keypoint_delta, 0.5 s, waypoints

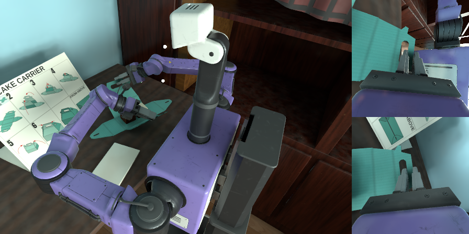R -238 623 968, -87 49 2, -42 -77 48, 15. L -57 623 714, 89 45 6, 42 -77 -48, 15. Base. Camera 1525, 4 66 75, 100 -7 0

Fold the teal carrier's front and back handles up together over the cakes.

R521498475487484513487460512 L481497520512463489511488489 B500500500
